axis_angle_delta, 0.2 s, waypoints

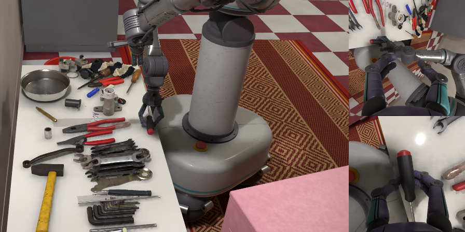R 219 72 12, 6 34 -94, 99 -17 0, 14, tips 0 -11 95, 8 14 97, -8 13 95. L 288 119 274, -11 -66 -74, 4 -75 66, 34, tips 0 23 97, 8 -22 97, -8 -22 97. Camera 475 1153 838, -24 -78 -58, -97 21 11

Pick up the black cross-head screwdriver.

right position: -0.1 0.0 -0.1; rotation: 0.22 0.96 -0.15 0.3; gripper: 0.0; thumb: 0.0 1.9 -1.0; index: 0.0 -2.1 -0.9; middle: 0.0 -1.7 -0.7
left position: 0.0 0.0 0.0; gripper: 3.4; thumb: 0.0 0.0 0.0; index: 0.0 -0.1 0.0; middle: 0.0 -0.1 0.0
